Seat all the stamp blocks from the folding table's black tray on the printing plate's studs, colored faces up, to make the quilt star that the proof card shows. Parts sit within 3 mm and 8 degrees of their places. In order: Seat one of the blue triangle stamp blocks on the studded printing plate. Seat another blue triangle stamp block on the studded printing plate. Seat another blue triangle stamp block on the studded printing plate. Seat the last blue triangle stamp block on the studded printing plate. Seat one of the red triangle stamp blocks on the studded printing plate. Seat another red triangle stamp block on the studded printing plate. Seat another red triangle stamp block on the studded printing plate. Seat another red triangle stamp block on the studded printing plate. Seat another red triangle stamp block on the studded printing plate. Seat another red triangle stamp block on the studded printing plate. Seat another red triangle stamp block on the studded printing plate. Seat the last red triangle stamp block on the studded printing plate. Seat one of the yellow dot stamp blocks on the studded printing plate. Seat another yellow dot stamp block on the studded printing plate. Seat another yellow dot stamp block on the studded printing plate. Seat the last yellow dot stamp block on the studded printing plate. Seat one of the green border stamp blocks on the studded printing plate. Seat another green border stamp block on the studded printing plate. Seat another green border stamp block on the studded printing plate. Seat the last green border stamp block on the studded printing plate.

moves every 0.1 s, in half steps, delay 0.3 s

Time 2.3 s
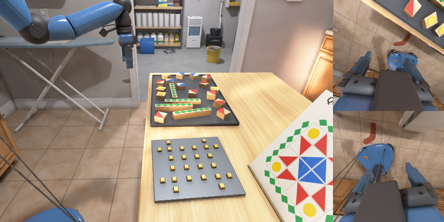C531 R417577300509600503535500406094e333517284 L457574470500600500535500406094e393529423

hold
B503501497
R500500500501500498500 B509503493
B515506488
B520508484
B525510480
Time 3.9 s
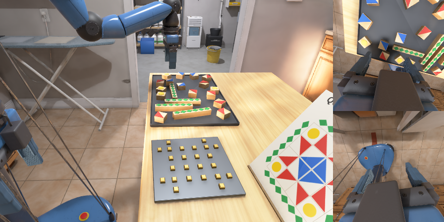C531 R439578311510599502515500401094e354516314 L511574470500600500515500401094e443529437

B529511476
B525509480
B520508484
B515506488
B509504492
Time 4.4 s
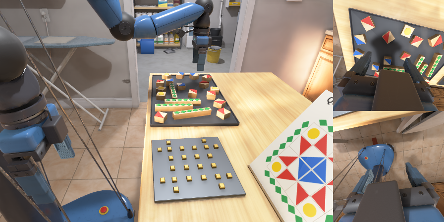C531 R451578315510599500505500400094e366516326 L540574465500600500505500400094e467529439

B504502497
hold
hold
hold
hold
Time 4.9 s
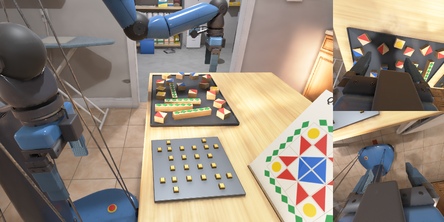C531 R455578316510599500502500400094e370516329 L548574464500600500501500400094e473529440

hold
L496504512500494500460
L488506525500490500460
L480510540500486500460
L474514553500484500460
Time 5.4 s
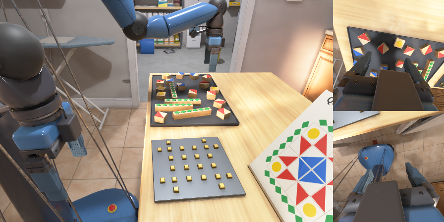C531 R455578316510599500502500400094e370516329 L548574464500600500502500400094e473529440

L468522566500484500474
L466526578500482500500
L466528580500482500500
L467528574500484500500
L473526561502484500500
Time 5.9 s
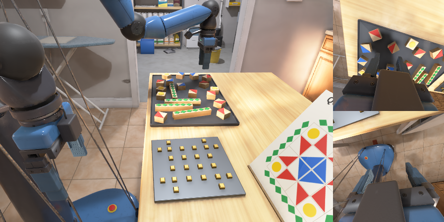C531 R454578316510599500502500400094e370516329 L541579478500600500516500401045e469530446

L479522547502484500500
L485516530500486500500
L491510519500488500500
hold
L498500502
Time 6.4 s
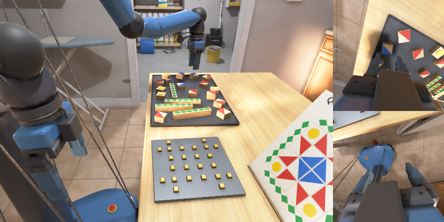C531 R454577316510599500502500400094e370516329 L534586495500600500532500405045e467529451

hold
hold
L505508495
L510516489
L510518489
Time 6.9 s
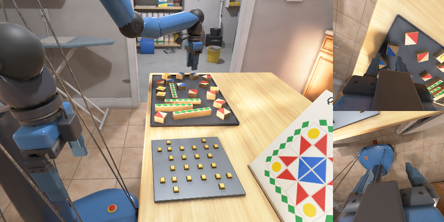C531 R454578316510599500502500400094e370516329 L533587496500600500535500406045e467529452

L507520491
L503530496
L500536500
L500528500
L500514500502500498500
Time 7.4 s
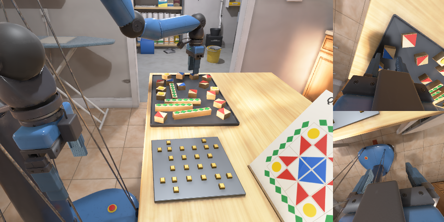C531 R454578316510599500502500400094e370516329 L535593494500600500535500406045e468529451

L500504500
hold
hold
L500500500500500500476
hold
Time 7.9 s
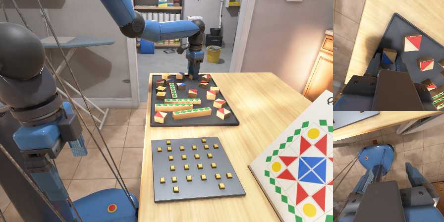C531 R454578316510599500502500400094e370516329 L535597494500600501535500406045e468529451

hold
hold
hold
hold
hold
hold
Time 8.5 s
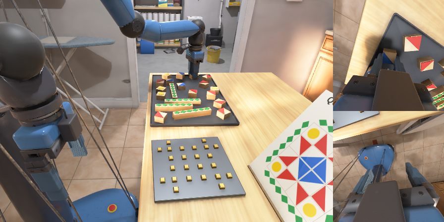C531 R454578316510599500502500400094e370516329 L535597494500600501535500406034e468529451

L500486500
L500472500
L499458496
L498450488
L496452461500502500500
L492464430
L489480407498504502500
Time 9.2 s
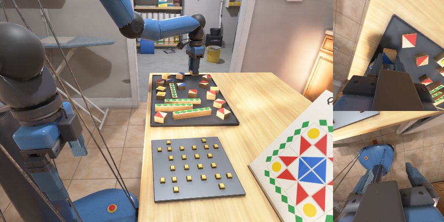C531 R454578316510599500502500400094e370516329 L535589493500600501535500406034e467530450

L489492399498506502500
L489498395
L489500395500504500500
L489502395500506500500
L487502397498506500500
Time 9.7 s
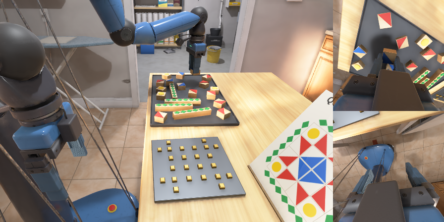C531 R454578316510599500502500400094e370516329 L532583469500600501532500405034e459536439

L487500397498504500500
L489500395498504500500
L489500395498506500500
L489500395
L489500395500504502500
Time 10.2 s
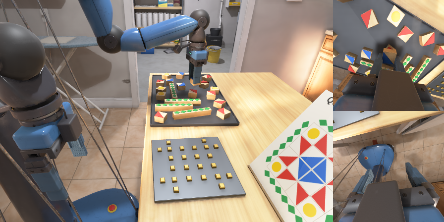C531 R454578316510599500502500400094e370516329 L529583443500600501528501404034e452538431

L489500397500506502500
L489500395498506500500
L489500395498504500500
L489500395498504500500
L489500395498504500500
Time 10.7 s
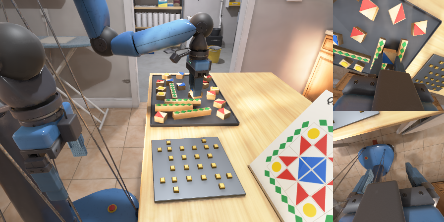C531 R454578316510599500502500400094e370516329 L526583411500600501523501403034e448539423

L489500395498506500500
L489500395
L491500396500504500500
L491500396500506500500
L489500395498506500500
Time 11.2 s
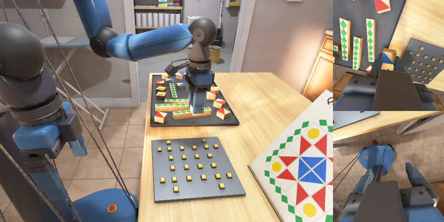C531 R454578316510599500502500400094e370516329 L523584383500600501519500402034e451538416

L489502397498504502500
L490504405498504502500
L492508416498506500500
L494514434
L495516451500504500500
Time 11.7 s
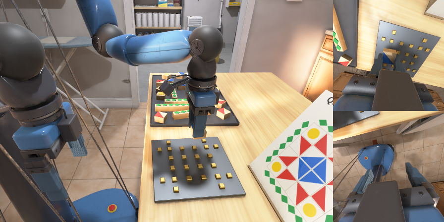C531 R454578316510599500502500400094e369516329 L520584357500600501515501401034e457535406

L496514469500504500500
L499510482498504500500
hold
hold
L500500500
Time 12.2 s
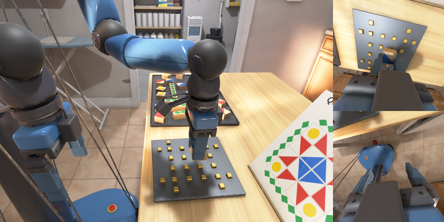C531 R454578316510599500502500400094e369516329 L519588342500600500510500401034e461530397

hold
hold
L507502497
L513504494500502500500
L511506494
L504508499
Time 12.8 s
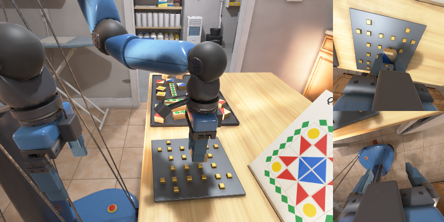C531 R454578316510599500502500400094e370516329 L519589342500600500510500400034e461530397

L500508500
L500510500
L500514500
L500516502
L500516500
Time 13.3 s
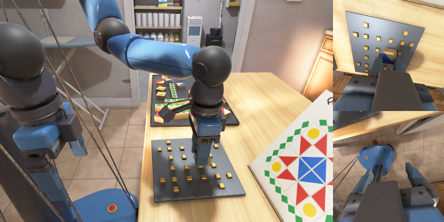C531 R454578316510599500502500400094e370516329 L521591341500600500509500400034e463529396

L500514500
L500512500
L500514500500500500510
L500516500500500500508
hold
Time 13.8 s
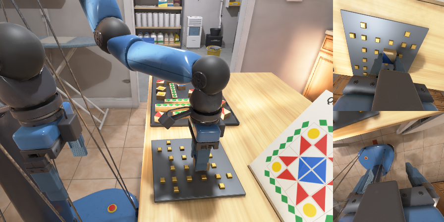C531 R454577316510599500502500400094e370516329 L521595341500600500509500400034e463529395

hold
hold
hold
hold
L498498502
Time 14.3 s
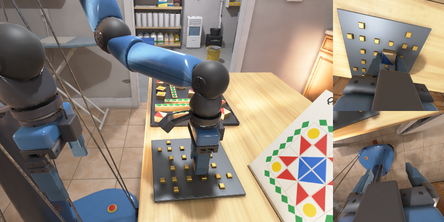C531 R455578316510599500502500400094e370516329 L521597341500600500509500400042e463529395

hold
hold
hold
L500486500
L500470502
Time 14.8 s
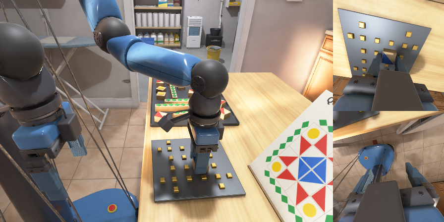C531 R454577316510599500502500400094e369516329 L521597341500600500509500400042e463529395

L499458508
L497450520500500500503
L493456547
L491468577
L488484597502502500500
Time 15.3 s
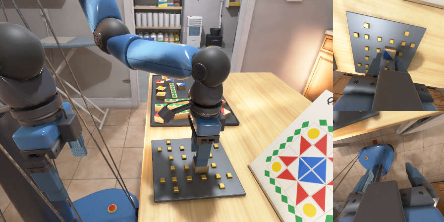C531 R454578316510599500502500400094e370516329 L520588343500600500509500400042e462530397

L486494607502504500500
L484500611
L486502611500502500500
L486502611
L486502609502502500500
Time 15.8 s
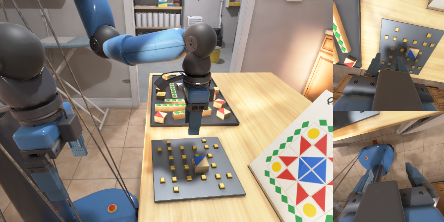C531 R454578316510599500502500400094e370516329 L517583369500600500507500400045e451537412

L486500609
L486500611502502500500
L486502611
L486502609502502500500
L486500609502504500500
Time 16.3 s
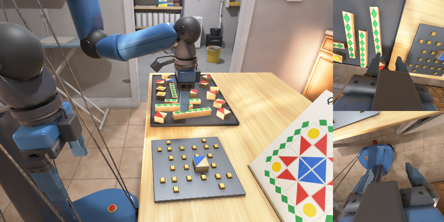C531 R454578316510599500502500400094e370516329 L513583399500600500506500400045e438541424

L488500611
L488500611502502500500
L486500611502502500500
L486500611502502500500
L486502609502502500500
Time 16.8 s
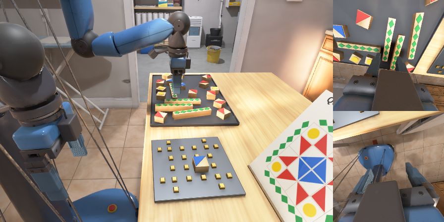C531 R454578316510599500502500400094e370516329 L509583426500600500504500400045e432541426

L488502611502502500500
L488502609502502500500
L489506601502502500500
L489510589502502500500
L491514572502502500500
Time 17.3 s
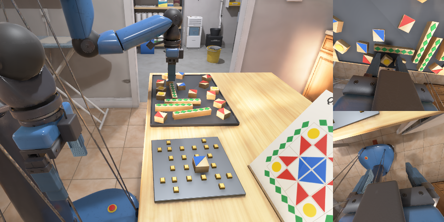C531 R454578316510599500502500400094e370516329 L505584459500600499501499400045e433541428

L494518554502502500500
L497516536502502500500
L497512520
L499508508
L500502502
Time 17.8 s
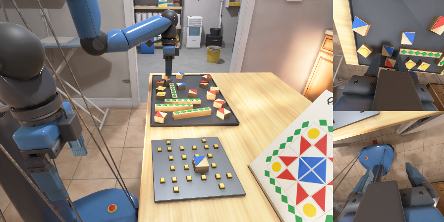C531 R454578316510599500502500400094e370516329 L503587477500600500500500400045e438541432

hold
hold
L505506497500502500500
L509514493
L509516493500502500500
L507516495500502500500
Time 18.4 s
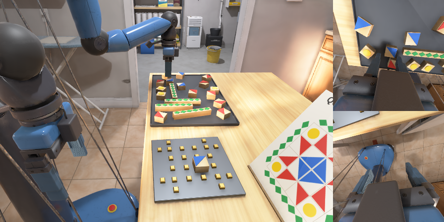C531 R454578316510599500502500400094e370516329 L503589477500600500499500400045e438541432

L505524497
L502532498
L500524500
L498512500
hold
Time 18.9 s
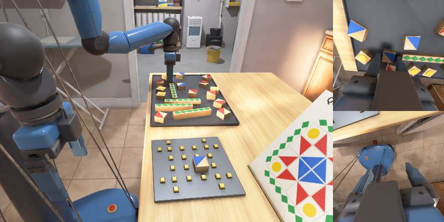C531 R454578316510599500502500400094e370516329 L505595476500600500498500400045e438541432

hold
L500498500500500500477
hold
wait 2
L500500500
hold
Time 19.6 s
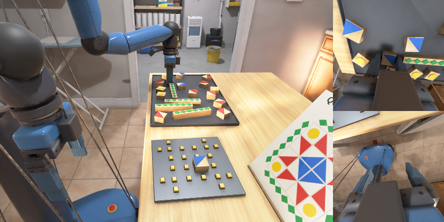C531 R454578316510599500502500400094e370516329 L505597476500600500498500400045e438541432

hold
hold
L500486500
L500472498
L501456494
L502448484500502500500
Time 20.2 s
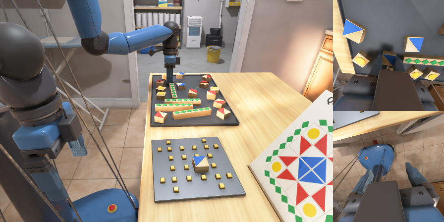C531 R454578316510599500502500400094e370516329 L505596476500600500498500400034e438541432

L504452456500510500500
L509466427500520500500
L512482405500528500500
L514492393498532500500
L514498389498534500500
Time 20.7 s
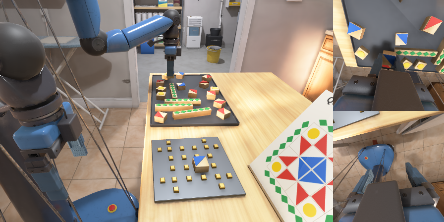C531 R454578316510599500502500400094e370516329 L506584467500600501490501401034e436541430

L514500389498534500500
L514502389498534500500
L514502391498534500500
L514500389498534502500
L514500389498534502500
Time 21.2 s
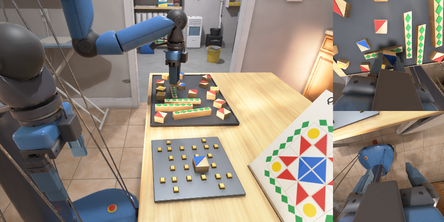C531 R454578316510599500502500400094e370516329 L510583437500600501459501409034e432541427

L514500389498534500500
L516500389498534500500
L516500389498534500500
L515502387498534500500
L515502387498534500500
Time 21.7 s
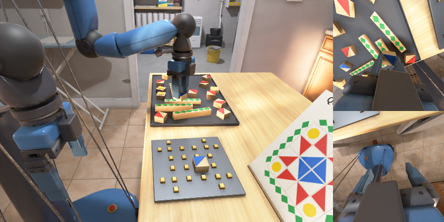C531 R454578316510599500502500400094e370516329 L513583409500600501435501424034e436541425

L516500389498534500500
L516500389500534500500
L514500389500534500500
L513504397498534500500
L513510411498534500500
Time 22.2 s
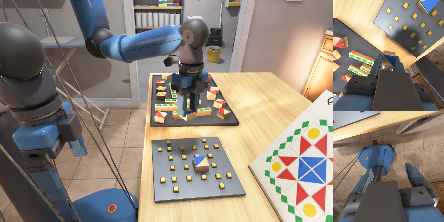C531 R454578316510599500502500400094e369516329 L518584376500600501412500452034e450538415

L511514429498534500500
L508516447498532500500
L505514466498526500500
L503510480498520500500
L501506492500512500500
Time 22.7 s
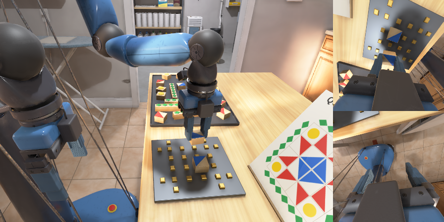C531 R454578316510599500502500400094e369516329 L520586355500600501402500479034e457534405

hold
hold
L504510501
L504520501
L502522498
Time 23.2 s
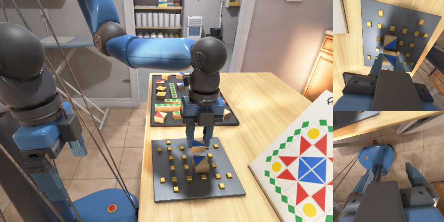C531 R454578316510599500502500400094e370516329 L521588351500600500400500491034e459533402

L501520496
L501516496
L500512498
L500512500
L500514500498500500510
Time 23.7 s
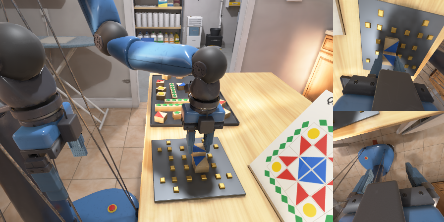C531 R454578316510599500502500400094e370516329 L522594350500600500400500491034e460532401

L500514500498500500508
L500514500500500500500
hold
hold
hold
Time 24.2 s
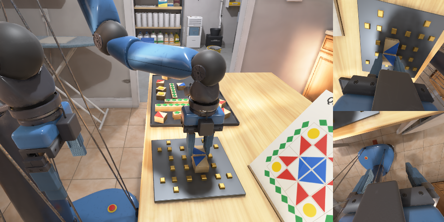C531 R454578316510599500502500400094e369516329 L521596350500600500400500491044e460532401

hold
hold
hold
hold
L500500500
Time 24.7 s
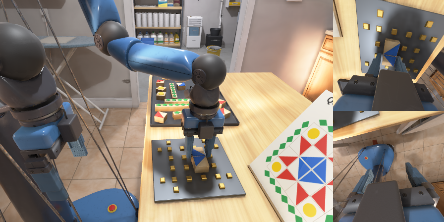C531 R454578316510599500502500400094e370516329 L522596350500600500400500491042e460532401

hold
hold
hold
hold
L500486500
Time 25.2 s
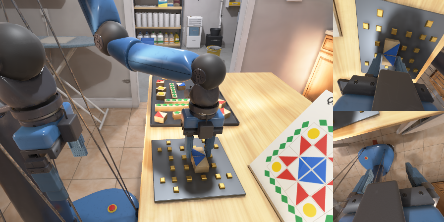C531 R455578316510599500502500400094e370516329 L522596350500600500400500491042e460532401

L502472502
L501460508
L499452520500500500503
L499456548500494500500
L499470577500486500500
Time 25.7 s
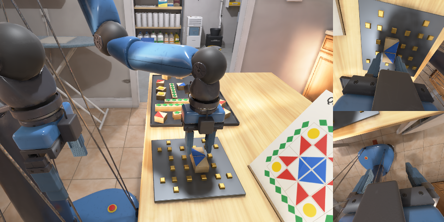C531 R455578316510599500502500400094e370516329 L522591351500600500400500491042e460532402

L498486595500482500500
L499494605500480500500
L498500609502478500500
L498502607502478500500
L498500607502478500500
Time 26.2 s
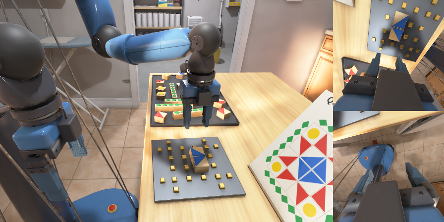C531 R454578316510599500502500400094e370516329 L521584369501600499402500481045e455536410

L498500607502478500500
L498500607500478500500
L498500609500478500500
L500502609502478500500
L500502607502478500500
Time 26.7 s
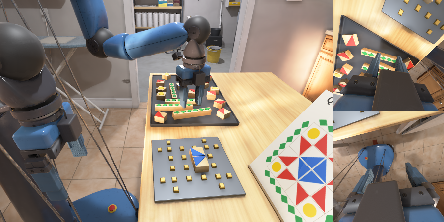C531 R454578316510599500502500400094e370516329 L521584402501600499409500459045e444540422

L498500607502478500500
L498500609502478500500
L500500609502478500500
L500500609502478500500
L500502609502476500500
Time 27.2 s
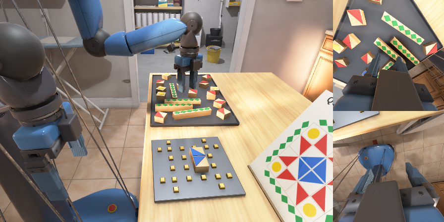C531 R454578316510599500502500400094e370516329 L520584431500600499420500441045e441540427

L500502607502476500500
L500500607502478500500
L500500609502478500500
L500500609500478500500
L500502607500478500500
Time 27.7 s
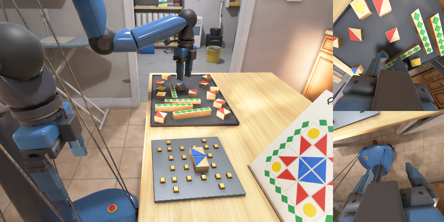C531 R454578316510599500502500400094e370516329 L519584461500600500434500425045e446539433

L499506601502478500500
L499510589502478500500
L500514571502478500500
L501516551502478500500
L501514533502482500500
